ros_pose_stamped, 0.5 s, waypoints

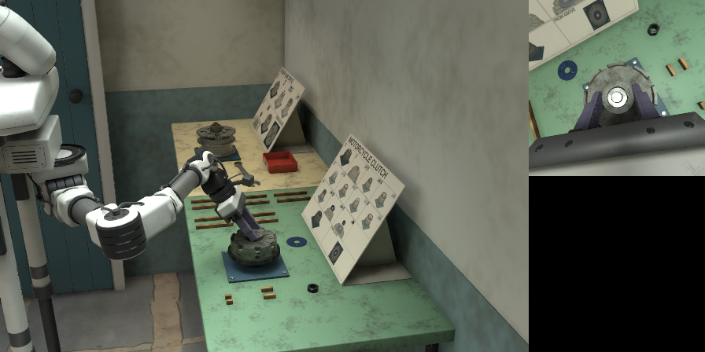R 714 -52 103, 56 -14 -82, -26 -96 -1, 48. Base. Camera 483 -1480 848, 17 91 -38, 98 -18 -1
pose: {position: {x: 0.7136, y: -0.0516, z: 0.1030}, orientation: {x: 0.944, y: -0.129, z: 0.301, w: 0.035}}
gripper: {position: 0.0480}
base: {forward: 0.0000, left: 0.0000, turn_left: 0.000}

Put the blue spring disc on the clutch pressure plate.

pose: {position: {x: 0.7142, y: -0.0513, z: 0.1055}, orientation: {x: 0.945, y: -0.129, z: 0.299, w: 0.034}}
gripper: {position: 0.0580}
base: {forward: 0.0001, left: 0.0002, turn_left: 0.000}
